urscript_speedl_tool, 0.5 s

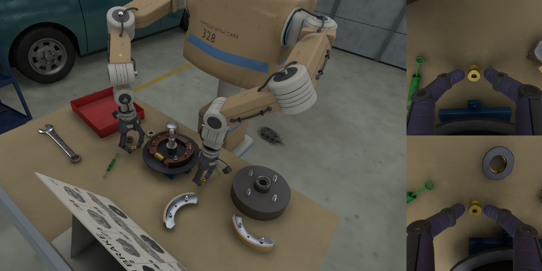R -211 723 740, 7 100 -5, 62 0 78, 25, tips 0 -21 146, 0 20 146. L 61 723 600, -7 100 6, -62 0 -78, 25, tips 0 21 146, 0 -21 146. Base. Camera 744, 5 65 76, 100 -8 0

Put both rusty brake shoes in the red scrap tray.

speedl(in_tool([-0.002, 0.000, -0.027, 0.00, 0.00, 0.00]), a=5) # right
rq_move(205) # right
set_thumb([0.000, 0.000, 0.000]) # right
set_index([0.000, 0.000, 0.000]) # right
speedl(in_tool([-0.003, 0.000, -0.026, 0.00, 0.00, 0.00]), a=5) # left
rq_move(204) # left
set_thumb([0.000, 0.000, 0.000]) # left
set_index([0.000, 0.000, 0.000]) # left
set_base([0.000, 0.000, 0.000])
